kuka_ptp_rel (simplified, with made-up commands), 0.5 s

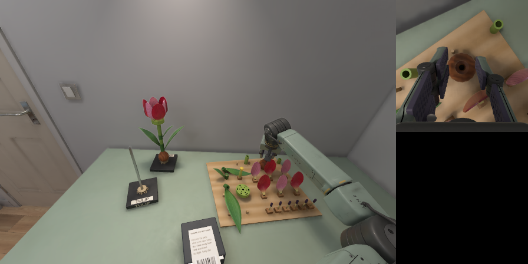R joints 58 89 -81 87 -112 77 -136, 894 -180 104, 49 -13 -86, -26 -97 0, 37. Torso joints 621. Base. Head 14 31. Camera 243 22 593, 83 21 -52, 24 -97 0

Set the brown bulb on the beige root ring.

PTP_REL {A1 0.27, A2 -1.08, A3 -1.29, A4 0.47, A5 -1.13, A6 -1.21, A7 0.59}
